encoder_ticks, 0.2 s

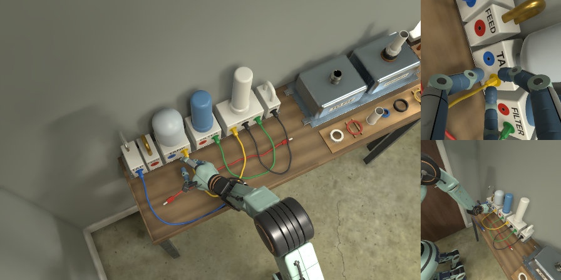R joints -3 30 119 -28 -38 71, 591 107 106, 78 34 -52, 58 -69 43, 22, tips 0 -19 147, 17 10 147, -16 10 146. Torso joints 235. Base. Camera 173 210 1414, 33 -16 -93, -44 -90 -1
2013,2384,3403,1731,1612,2858,22,0,-19,147,17,10,147,-16,10,146,235,0,0,2048

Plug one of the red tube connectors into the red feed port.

2046,2379,3381,1520,1614,2968,23,0,-19,147,17,10,147,-16,10,147,235,0,0,2048
